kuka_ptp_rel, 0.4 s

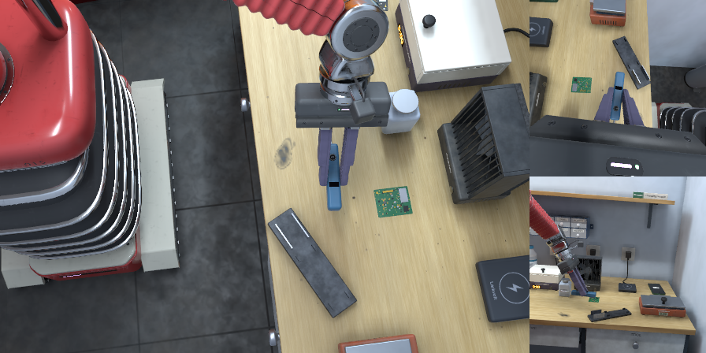R joints -78 39 83 -35 59 -78, 293 616 884, 49 -5 -87, -11 -99 0, 21. Camera 516 476 1718, -27 3 -96, 12 99 0

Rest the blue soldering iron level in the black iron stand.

PTP_REL {A1 8.94, A2 -3.24, A3 5.58, A4 -1.41, A5 -13.50, A6 -18.15}
GRIP(0.0)
